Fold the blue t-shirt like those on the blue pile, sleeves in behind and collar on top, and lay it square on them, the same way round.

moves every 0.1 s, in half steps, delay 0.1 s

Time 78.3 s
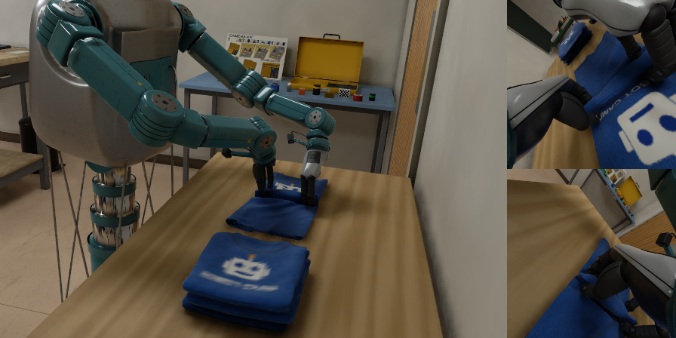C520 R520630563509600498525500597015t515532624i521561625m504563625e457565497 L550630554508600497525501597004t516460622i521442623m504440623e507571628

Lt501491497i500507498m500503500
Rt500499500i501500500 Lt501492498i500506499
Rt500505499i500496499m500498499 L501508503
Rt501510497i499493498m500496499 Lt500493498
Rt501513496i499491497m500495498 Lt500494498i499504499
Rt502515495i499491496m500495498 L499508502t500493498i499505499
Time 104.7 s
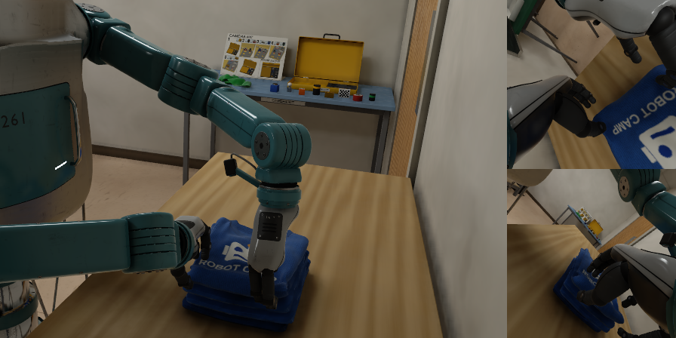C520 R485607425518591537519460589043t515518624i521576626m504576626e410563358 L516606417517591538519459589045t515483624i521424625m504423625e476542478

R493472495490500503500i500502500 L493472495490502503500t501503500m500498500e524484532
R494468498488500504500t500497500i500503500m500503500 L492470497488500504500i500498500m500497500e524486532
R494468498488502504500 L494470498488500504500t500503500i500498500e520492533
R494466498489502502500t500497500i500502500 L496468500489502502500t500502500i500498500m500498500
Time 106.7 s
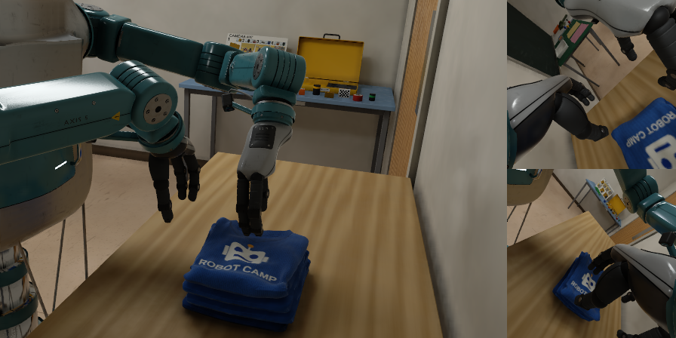C520 R478579426510599504524494597059t515510624i521584626m504584626e417536352 L509579418510599505524493597059t515490624i521416625m504416625e489538505

hold
R498500499500502500500 L500500504
R499500497500504500500t500499500m500501500 L501500509500498500500m500499500
R497500497499508502500 L500500517500492500500
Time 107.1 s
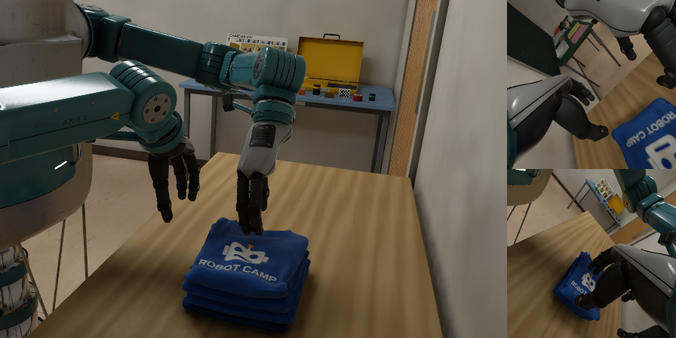C520 R477579426510599504525494597059t515510624i521584626m504584626e417536352 L509579419509599504524494597059t515490624i521416625m504416625e489538505

R493500495499510502500t500498500i500502500m500502500 L499500525500490500500t500502500i500498500m500498500
R491500495500514500500 L500500534499488502500
R492500493502518501500t500498500i500503500m500502500 L500498540499484502500t500502500m500498500e507498551
R490500492501522503500t500498500m500502500e484488486 L500498547497480501500t500503500i500498500m500498500e506496560
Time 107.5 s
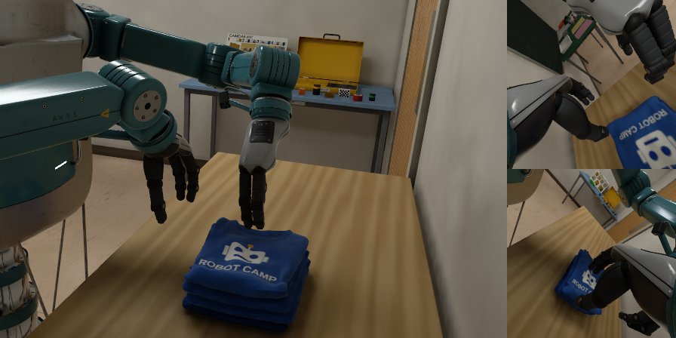C520 R476579425510599503534494594062t515508624i521585626m504585626e415535350 L509579425509600505516494599062t515492624i521414625m504415625e490539512

R489500490501524503500t500497500i500502500m500503500 L500496553497480501500t500502500
R487498489501526503500t500497500i500503500m500503500 L499498559499478502500t500504500i500497500m500497500
R485500488501528503500 L501498562499476502500t500502500
R485500488500528504500t500496500i500504500m500504500 L502498565497474503500t500504500i500496500m500496500
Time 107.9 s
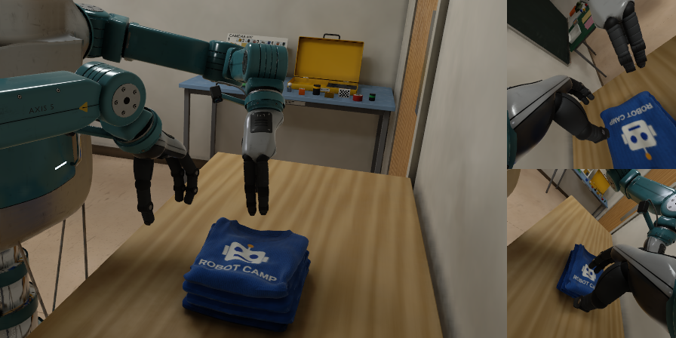C520 R473579422508600502551494586068t515506624i521588626m504588626e411534347 L509578436507600504499496600068t515495624i521412625m504412625e491538525

R483500487499530504500i500502500m500503500 L500498568497472503500t500502500i500498500m500498500
R483498487499532502500t500495500i500504500m500505500 L501498571499472502500t500505500i500495500m500495500
R483498487501532503500t500497500m500502500 L501496573499472502500t500502500i500498500m501498500
R483500487501532503500t500495500i500505500m500504500 L501498573499472504500t500505500i500495500m501495500
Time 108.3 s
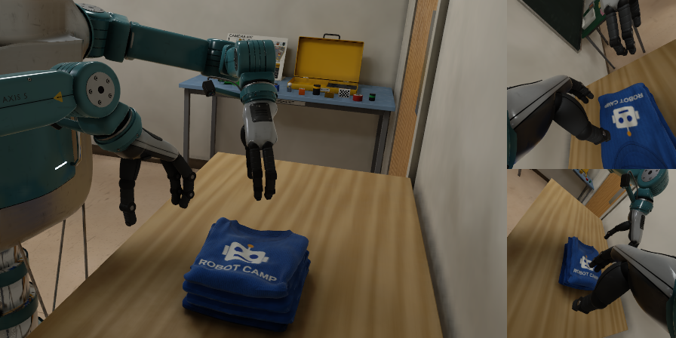C520 R470578420506600501569495572076t515501624i521592626m504593626e407533344 L509577451505600504479498598075t515498624i521408625m504408625e488538541

R484500486500532504500t500497500i500503500 L501498573499472504500t500502500i500498500m500498500
R486500486500530504500t500496500i500504500m500505500 L500498570497472501500t500505500i500495500m500495500
R486500486501530503500 L500498568497474501500t500502500i500498500m500498500
R485500488501530503500t501496500i500504500m500504500 L499498566499474504500t500505500i500495500m500495500e468484558
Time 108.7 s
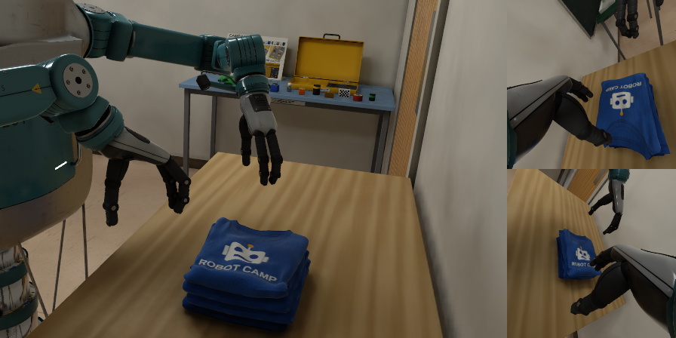C520 R467578417504600500584497554085t515497624i521597626m504597626e404533343 L509577467503600502459499591084t515502624i521403625m504404625e483538556

R485500490500528504500 L500496564499476502500t500502500i500499500m500498500
R487500489499526504500t500496500i500503500m500504500 L501498560499478502500t500504500i500496500m500495500
R487500489499524502500i500502500 L501498556499478502500i500498500m500498500
R488500491499522502500t500498500i500502500m500503500e499494497 L501498549499480502500t501504500i500496500m500496500
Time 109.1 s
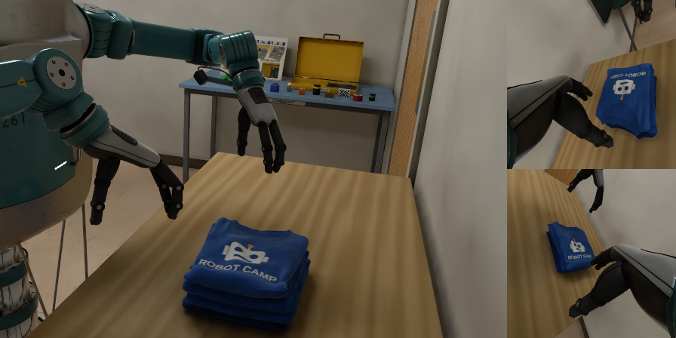C520 R463578414502600500594499535094t515492624i522601626m504601626e403534342 L509576480501600501443500582092t515507624i521399625m504400625e475535568

R490500492499520502500t500498499i500502499m500503499 L499498542499482502500
R492498493499516502500 L499500536499486502500i500498500m500497500
R493500495501512503500 L500500530499490502500t500501500
R495500496501510503500 L501498520500492500500t500501500
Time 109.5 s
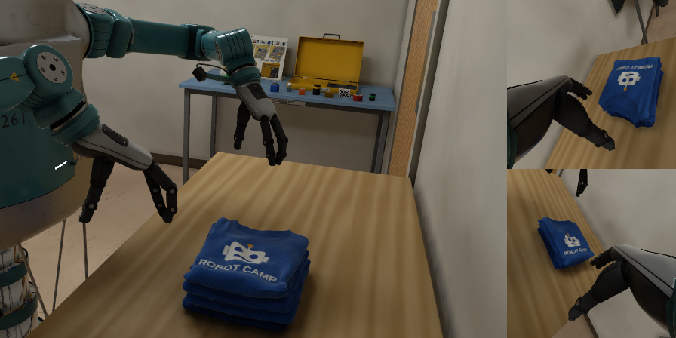C520 R461578412500600500598500522096t515489623i521600626m504604625e403533342 L509576489500600501434500575096t516509624i521396625m504397625e469533575

R497500497500506500500 L501500513500494500500
hold
L499500502
hold
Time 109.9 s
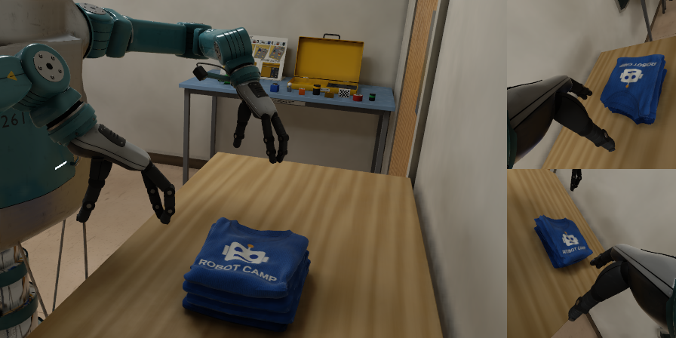C520 R461578412500600500598500519096t515490623i521600626m504604625e402533342 L509576491500600500431500573096t515510624i521398625m504396625e467532577

hold
hold
hold
hold
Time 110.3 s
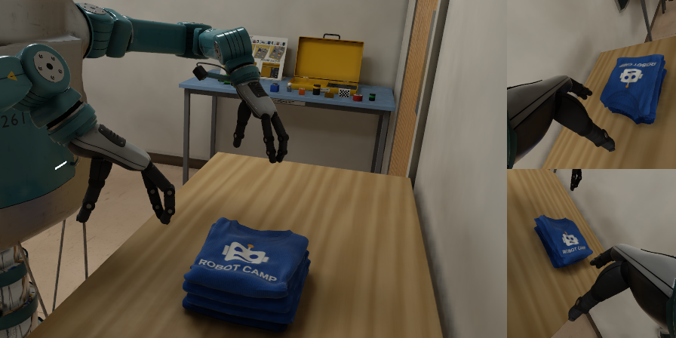C520 R461578412500600500598500519096t515490623i521600626m504604625e402533342 L509576491500600500431500573096t515510624i521398625m504396625e467532577

hold
hold
hold
hold
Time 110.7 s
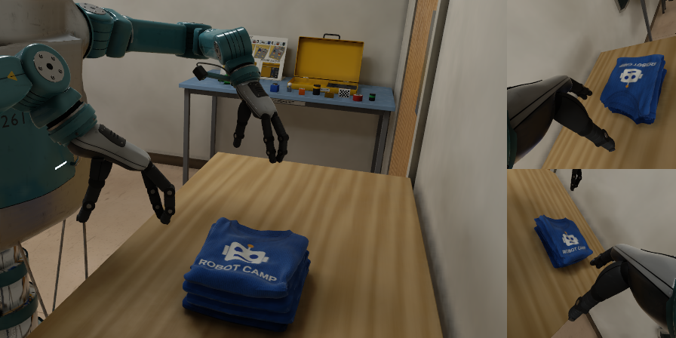C520 R461578412500600500598500519096t515490623i521600626m504604625e402533342 L509576491500600500431500573096t515510624i521398625m504396625e467532577

done
